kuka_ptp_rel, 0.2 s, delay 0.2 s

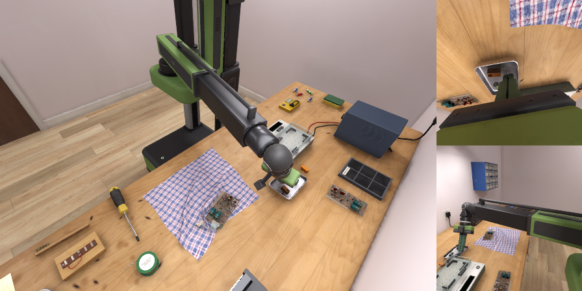R joints -74 301 29 -100 -108, 154 779 26, -50 -3 -86, 7 -100 0, 2. Torso joints 507. Camera 654 931 646, -51 -49 -70, -71 70 3

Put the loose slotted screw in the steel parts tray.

PTP_REL {A1 0.06, A2 0.2, A3 -0.04, A4 -0.02, A5 -0.05}
GRIP(11.9)
